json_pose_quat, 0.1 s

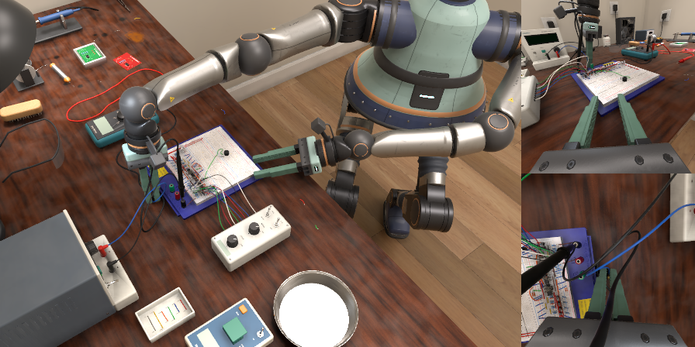R 541 -591 14, 19 2 -98, 56 -83 9, 6. L 418 -379 20, 22 -93 -28, -97 -23 0, 36. Camera 1093 -276 817, -63 -9 -77, -17 98 2
{"right": {"position": [0.541, -0.591, 0.014], "rotation": [0.016, 0.951, 0.295, 0.095], "gripper": 0.006}, "left": {"position": [0.418, -0.379, 0.020], "rotation": [0.374, 0.627, -0.496, 0.470], "gripper": 0.036}}

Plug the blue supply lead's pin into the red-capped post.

{"right": {"position": [0.541, -0.593, 0.011], "rotation": [0.016, 0.958, 0.272, 0.092], "gripper": 0.008}, "left": {"position": [0.419, -0.377, 0.006], "rotation": [0.364, 0.641, -0.499, 0.457]}}
